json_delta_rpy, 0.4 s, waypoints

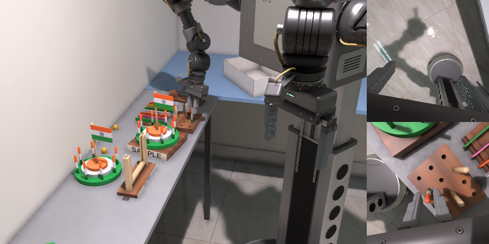R 78 -515 84, 21 4 -98, 18 -98 0, 20. L 496 394 505, 0 0 -100, 0 -100 0, 110. Base. Camera 1019 827 908, -49 -73 -47, -83 56 -2

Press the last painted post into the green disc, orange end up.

{"right": {"position": {"x": 0.2, "y": 0.0, "z": -0.2}, "rotation": {"roll": -0.1, "pitch": 0.0, "yaw": 0.0}, "grip": 0.00}, "left": {"position": {"x": -0.1, "y": 0.4, "z": -0.1}}}
